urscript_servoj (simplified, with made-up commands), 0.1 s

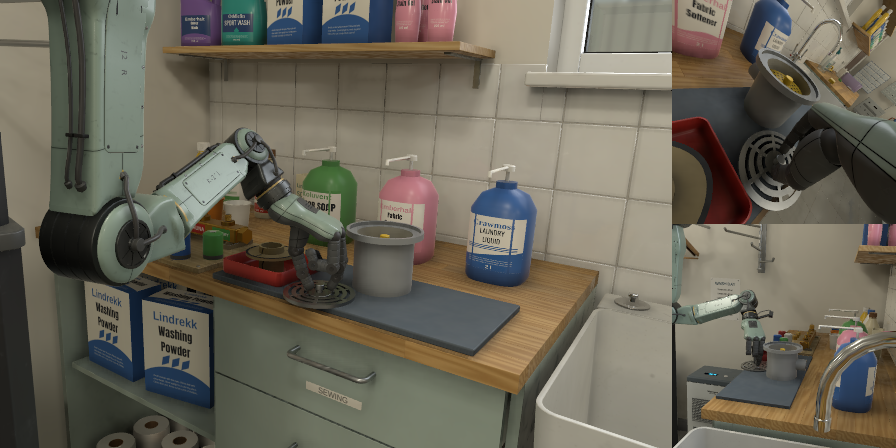R joints -28 -12 121 -39 -96 68, 437 46 939, 4 -5 -100, 66 -75 6, 9, tips 20 37 149, 21 78 150, 8 52 89, -14 49 80. Torso joints 781. Camera -179 -670 1265, 65 72 -23, 75 -66 4
servoj([-0.4942, -0.2153, 2.1048, -0.6894, -1.6685, 1.1929])
rq_move(235)
set_thumb([0.020, 0.037, 0.149])
set_index([0.021, 0.078, 0.150])
set_middle([0.008, 0.052, 0.089])
set_ring([-0.014, 0.049, 0.080])
set_torso([0.781])

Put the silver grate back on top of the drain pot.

servoj([-0.4937, -0.2155, 2.1061, -0.6892, -1.6681, 1.1920])
rq_move(246)
set_thumb([0.019, 0.041, 0.149])
set_index([0.021, 0.074, 0.150])
set_ring([-0.014, 0.048, 0.080])
